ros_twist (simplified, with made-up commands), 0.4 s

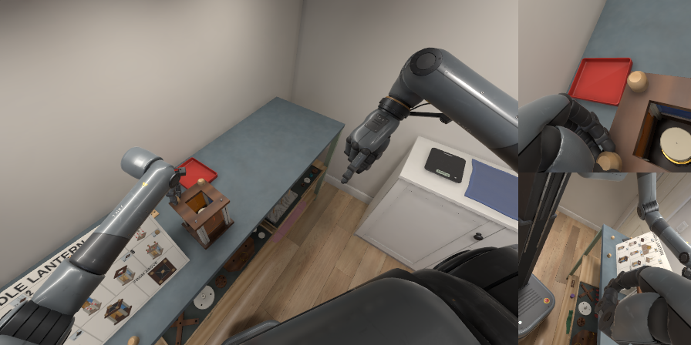R 369 -393 406, -2 -3 -100, -17 98 -3, 0, tips 35 77 94, 30 110 121, 6 40 65, -13 37 60. L 595 102 202, -31 5 -95, -94 13 31, 18, tips 18 -30 123, 25 -64 124, 6 -65 124, -13 -40 64. Base. Camera 123 -27 800, 61 -23 -76, -35 -94 0

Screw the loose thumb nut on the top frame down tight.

right_twist: {linear: {x: 0.000, y: 0.000, z: 0.000}, angular: {x: 0.00, y: 0.00, z: 0.00}}
right_gripper: {position: 0.000}
right_thumb: {thumb_x: 0.000, thumb_y: 0.000, thumb_z: 0.000}
right_index: {index_x: 0.000, index_y: 0.000, index_z: 0.000}
right_middle: {middle_x: 0.000, middle_y: 0.000, middle_z: 0.000}
right_ring: {ring_x: 0.000, ring_y: 0.000, ring_z: 0.000}
left_twist: {linear: {x: -0.005, y: -0.001, z: 0.000}, angular: {x: 0.00, y: 0.01, z: -2.19}}
left_gripper: {position: 0.003}
left_thumb: {thumb_x: 0.000, thumb_y: 0.000, thumb_z: 0.000}
left_index: {index_x: 0.000, index_y: 0.000, index_z: 0.000}
left_middle: {middle_x: 0.000, middle_y: 0.000, middle_z: 0.000}
left_ring: {ring_x: 0.000, ring_y: 0.000, ring_z: -0.008}
cmd_vel: {linear: {x: 0.000, y: 0.000}, angular: {z: 0.000}}
